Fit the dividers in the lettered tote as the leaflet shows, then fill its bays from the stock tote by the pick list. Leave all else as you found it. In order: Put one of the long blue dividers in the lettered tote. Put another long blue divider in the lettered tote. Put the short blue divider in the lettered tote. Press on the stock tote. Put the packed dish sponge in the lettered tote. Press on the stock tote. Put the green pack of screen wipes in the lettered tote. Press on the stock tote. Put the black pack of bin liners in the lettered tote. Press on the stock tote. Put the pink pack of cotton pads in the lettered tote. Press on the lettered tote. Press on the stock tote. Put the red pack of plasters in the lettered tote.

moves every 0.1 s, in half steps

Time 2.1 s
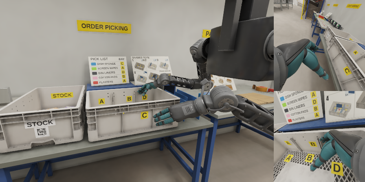C515 R512579531432569476470503595096t515488623i521606624m504606625r487607622e642557533 L536563393468559574590495543096t515512623i521394624m504394625r487393622e658568358

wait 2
Ri501500500r500489501
Ri502500500m501500500r500458494
Ri502500500m502500500r502437467
Rm502500500r503450448
Rr502479458
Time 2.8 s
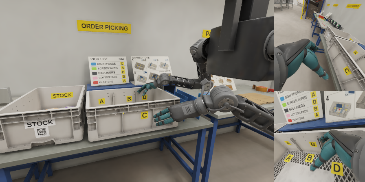C515 R512579531432569476470503595096t515488623i523605624m506606625r489543590e642557533 L536563393468559574590495543096t515512623i521394624m504394625r487393622e658568358

Rr501497480
Rr500499493
Rt500501500i500499500m500499500r500500495
R500496500t500512501i500485501m500488500
R500492500
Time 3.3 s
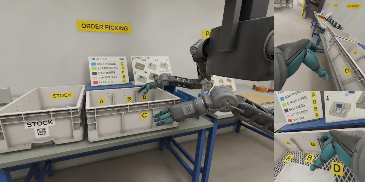C515 R512578531432569476470503595096t515489623i523604625m506605625r490540567e642557533 L536563393468559574590495543096t515512623i521394624m504394625r487393622e658568358

R500492500t500514501i501487500m500488500
Rt500512500i501489500m500488500
Rt500513500i500488500m500488500
Rt500513500i500488500m500488500
Rt500512500i500488500m500488500
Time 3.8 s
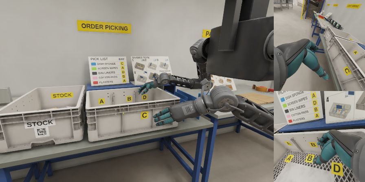C515 R512577531432569476470503595057t515511624i524580625m506584625r490540566e642557534 L536563393468559574590495543096t515512623i521394624m504394625r487393622e658568358

Rt500510500i500495500m500488500
Rt500508500i500495500m500495500
Rt500502500i500497500m500495500
Ri500499500m500499500
R500496500t500505499i499497499m500495499r500500499 L500496500
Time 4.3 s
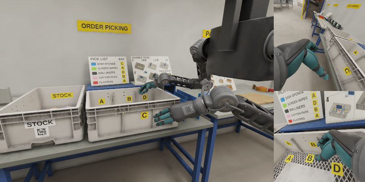C515 R512577531432569476470503595033t515523625i524570625m506571625r490540566e642557534 L536563393468559574590495543096t515512623i521394624m504394625r487393622e658568358

R500488500t500502500i500499500m500499500e500486500 L500488500e500488500
R500476500t500506499i500496500m500497499e500474500 L500476500e500474500
R500468500t500499500i500500501m500501500e500464500 L500468500e501464501
R500462500i500501500r500500501e500460500 L500462500e500460500
R500452500e499456501 L500452500e497456500
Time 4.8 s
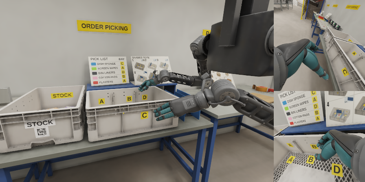C515 R512571531432569476470503595029t515525624i523568626m506569625r490540566e642550534 L536556393468559574590495543096t515512623i521394624m504394625r487393622e658562358

R500442500e497456503 L500442500e494456497
R500448500e499458501 L500448500e496458499
R500456500e500458500 L500456500e499458499
R500460500e500458500 L500460500e500458500
R500460500e500458500 L500460500e501458501
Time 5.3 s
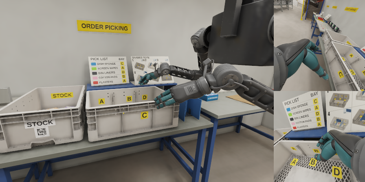C515 R512559531432569476470503595030t515524624i524569625m506570625r490540566e641539534 L536544393468559574590495543096t515512623i521394624m504394625r487393622e658551358

R500460500e500458500 L500458500e500458500
R500460500e501458499 L500460500e500458500
R500458500e500458500 L500458500e500458500
R500458500e500458500 L500460500e500458500
R500456500e500458500 L500456500e500458500
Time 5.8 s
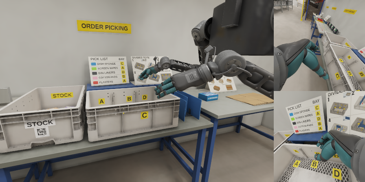C515 R512547531432569476470503595030t515524624i524569625m506570625r490540566e641528534 L536532393468559574590495543096t515512623i521394624m504394625r487393622e658540358

R500458500e500458500 L500458500e500458500
R500458500e500458500 L500456500e500458500
R500460500e500458500 L500460500e500458500
R500458500e500458500 L500460500e500458500
R500458500e500458500 L500460500e500458500
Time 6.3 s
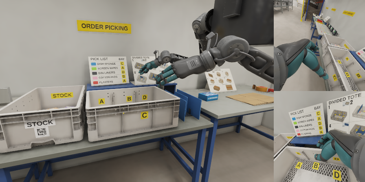C515 R512536531432569476470503595030t515524624i524569625m506570625r490540566e641517534 L536521393468559574590495543096t515512623i521394624m504394625r487393622e658528358

R500458500e499458499 L500458500e500458500
R500458500e499458499 L500458500e500458500
R500458500e500458500 L500458500e500458500
R500460500e500458500 L500460500e500458500
R500460500e500458500 L500460500e500458500
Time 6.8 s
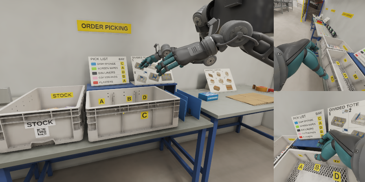C515 R512524531432569477470503595030t515524624i524569625m506570625r490540566e641506534 L536510393468559574590495543096t515512623i521394624m504394625r487393622e658517358

R500460500e500458500 L500460500e500458500
R500464500e501458499 L500464500e501458501
R500472500e503460497 L500472500e506460503
R500484500e503474497 L500482500e504472501
R500494500
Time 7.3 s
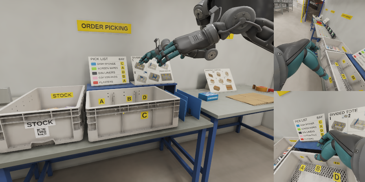C515 R512516531432569476470503595030t515524624i524569625m506570625r490540566e642496534 L536502393468559574590495543096t515512623i521394624m504394625r487393622e658507358

hold
hold
hold
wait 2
B501500497
B504500491
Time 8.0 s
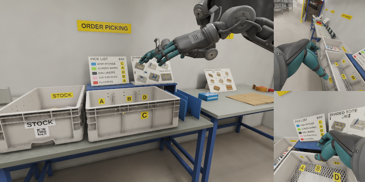C515 R512516531432569477471503596030t515524624i524569625m506570625r490540566e642496534 L536502393468559574590495543096t515512623i521394624m504394625r487393622e658507358

B507500483
B510500476
B513500470
B517501463
B520501457
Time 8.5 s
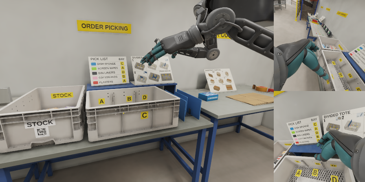C515 R516516540430569483479503598030t515524624i524569625m506570625r490540566e645496531 L526502401475559577594495534096t515512623i521394624m504394625r487393622e644507354

B523502451
B526503445
B530505440
B533507435
B535509431
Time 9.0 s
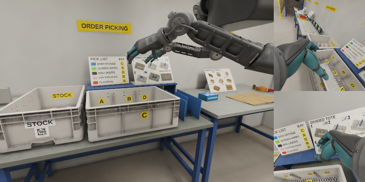C515 R524516558428569498500503600030t515524624i524569625m506570625r490540566e649496522 L506502419491559580599495514096t515512623i521394624m504394625r487393622e613507349

B538511426
B540514423
B542518420
B542521417
B543524415
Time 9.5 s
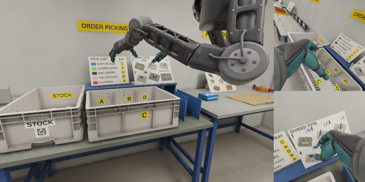C515 R539516571429569516525503597030t515524624i524569625m506570625r490540566e650496503 L486502442512559580599495489096t515512623i521394624m504394625r487393622e567507347

B542527414
B541531413
B539534412
B537536412
B535537413
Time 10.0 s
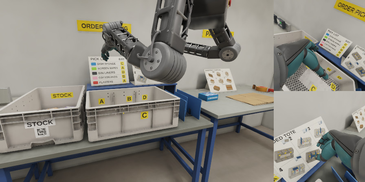C515 R563516574439569539557503582030t515524624i524569625m506570625r490540566e645496474 L469502471539559571589495455096t515512623i521394624m504394625r487393622e517507353

B531539415
B527540417
B524539419
B520537422
B516536426
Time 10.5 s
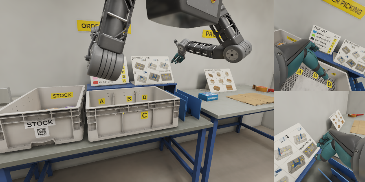C515 R585516562454569556579503562030t515524624i524569625m506570625r490540566e634496442 L465502492558559556572495431096t515512623i521394624m504394625r487393622e475507365

B513534430
B511532434
B508529439
B505526444
B504523450
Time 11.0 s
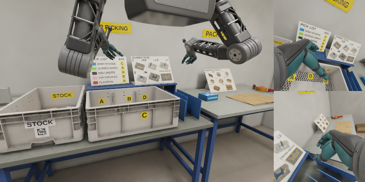C515 R603516544468569565591503541030t515524624i524569625m506570625r490540566e622496416 L470502503570559541554495416096t515512623i521394624m504394625r487393622e450507377

B503520456
B502517462
B501514469
B500511475
B500507482
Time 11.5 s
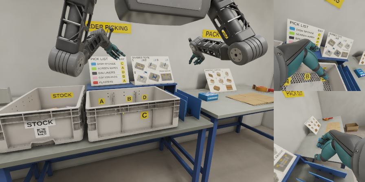C515 R612516531476569568595503530030t515524624i524569625m506570625r490540566e614496401 L474502508574559532543495410096t515512623i521394624m504394625r487393622e438507386

B500504489
hold
hold
hold
hold
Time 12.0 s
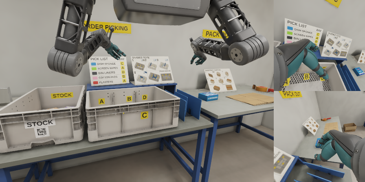C515 R614516528478569569596503527030t515524624i524569625m506570625r490540566e613496399 L476502509575559530541495409096t515512623i521394624m504394625r487393622e437507387

hold
hold
R499504501497498500500
R494516506492492497500e506502511
R489530511483484494500e510506521
R484540516476476493500e516506532
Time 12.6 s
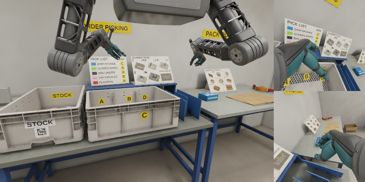C515 R613519529477572565595503531030t515524624i524569625m506570625r490540566e615496401 L476502509575559530541495409096t515512623i521394624m504394625r487393622e437507387

R482548518469468492500e521506541
R479552518465460490500e526504548
R477552517462452490500e528504554
R477548514463448492500e530502558
R480540514466446492500e528498557
